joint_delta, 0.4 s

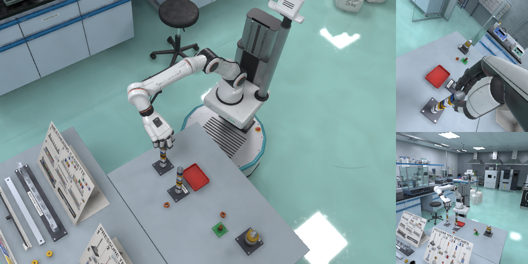R joints 12 36 52 -2 117 -133, 688 1 260, 0 0 -100, 11 99 0, 22, tips 21 43 177, 34 87 178, 9 86 178, -14 57 94, -30 56 85. Torso joints 374. Base. Camera 1403 615 1805, -47 -28 -84, -61 79 8

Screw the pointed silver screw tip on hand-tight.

R501498504502496502483t502521494i499492497m500493497r500500493l502501493
